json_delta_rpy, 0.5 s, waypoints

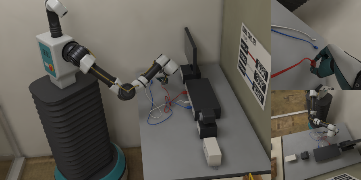R 505 -357 61, 46 12 -88, -26 96 -1, 8, tips 16 29 125, 16 62 126, 7 44 67, -10 42 60, -22 40 54. Base. Camera -685 -1566 1192, 50 65 -57, 74 -66 -10

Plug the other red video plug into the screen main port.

{"arm": {"position": {"x": 74.3, "y": 31.5, "z": 6.6}, "rotation": {"roll": 1.8, "pitch": -6.6, "yaw": -34.0}, "grip": 0.00, "thumb": {"thumb_x": 0.0, "thumb_y": 7.0, "thumb_z": -2.0}, "index": {"index_x": 0.5, "index_y": -6.5, "index_z": -2.0}, "middle": {"middle_x": -0.1, "middle_y": 0.1, "middle_z": -0.5}, "ring": {"ring_x": 0.0, "ring_y": 0.0, "ring_z": 0.5}, "little": {"little_x": 0.7, "little_y": 0.0, "little_z": 0.5}}, "base": {"forward": 0.0, "left": 0.1, "turn_left": 0.0}}
